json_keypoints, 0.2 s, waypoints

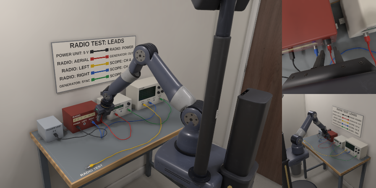R 656 58 62, 43 -5 -90, -10 -99 0, 31. Base. Camera -333 875 744, 59 -72 -37, -76 -65 4
{"arm": {"points": [604.0, 63.8, 170.7, 658.3, 83.3, 62.4, 653.0, 32.9, 62.5]}, "base": [0.0, 0.0, 0.000]}

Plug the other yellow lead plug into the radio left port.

{"arm": {"points": [578.9, 74.5, 187.9, 630.2, 100.4, 79.5, 631.1, 49.7, 79.7]}, "base": [0.1, 0.0, 0.000]}
